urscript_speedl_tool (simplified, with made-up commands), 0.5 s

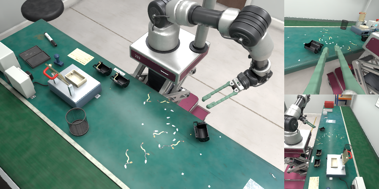R 305 896 682, -86 34 -38, -48 -33 81, 20. Camera 982, 2 78 63, 100 -2 0

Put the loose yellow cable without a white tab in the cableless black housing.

speedl(in_tool([-0.087, 0.061, 0.047, 0.01, 0.44, -1.52]), a=5)
rq_move(203)
